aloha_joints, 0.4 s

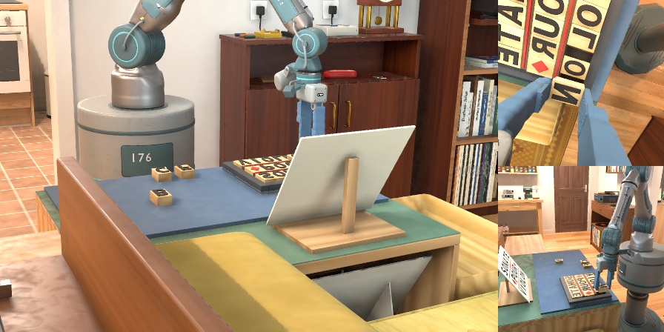R joints -47 34 109 -1 37 -50, 382 379 79, 1 -1 -100, -99 -13 -1, 49. Torso joints 65. Base. Camera 2029 -357 515, -91 32 -28, 33 95 2
[-0.827, 0.589, 1.909, -0.014, 0.639, -0.868, 0.54, 0.065, 0.000, 0.000, 0.000]

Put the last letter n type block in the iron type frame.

[-0.832, 0.599, 1.909, -0.011, 0.634, -0.852, 0.45, 0.065, 0.000, 0.000, 0.000]
